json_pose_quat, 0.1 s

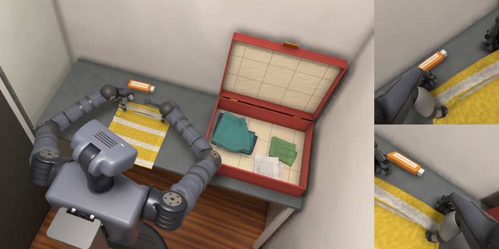R 646 -7 20, -4 12 -99, 100 1 -4, 66, tips 15 6 124, 21 87 125, 4 87 125, -12 87 122, -28 90 109. L 644 197 19, -2 -12 -99, -100 -1 3, 66, tips 15 -7 124, 21 -87 125, 4 -87 125, -13 -88 121, -28 -89 109. Base. Camera -316 -332 1484, 54 12 -83, 31 -95 7
{"right": {"position": [0.646, -0.007, 0.020], "rotation": [0.056, -0.703, -0.708, -0.031], "gripper": 0.066, "thumb": [0.015, 0.006, 0.124], "index": [0.021, 0.087, 0.125], "middle": [0.004, 0.087, 0.125], "ring": [-0.012, 0.087, 0.122], "little": [-0.028, 0.090, 0.109]}, "left": {"position": [0.644, 0.197, 0.019], "rotation": [0.052, 0.709, -0.702, 0.034], "gripper": 0.066, "thumb": [0.015, -0.007, 0.124], "index": [0.021, -0.087, 0.125], "middle": [0.004, -0.087, 0.125], "ring": [-0.013, -0.088, 0.121], "little": [-0.028, -0.089, 0.109]}, "base": [0.000, 0.000, 0.000]}

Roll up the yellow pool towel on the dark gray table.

{"right": {"position": [0.646, -0.007, 0.018], "index": [0.021, 0.086, 0.125], "ring": [-0.012, 0.088, 0.122], "little": [-0.028, 0.091, 0.109]}, "left": {"position": [0.644, 0.198, 0.017], "thumb": [0.015, -0.006, 0.124], "middle": [0.004, -0.088, 0.125], "little": [-0.027, -0.089, 0.110]}}
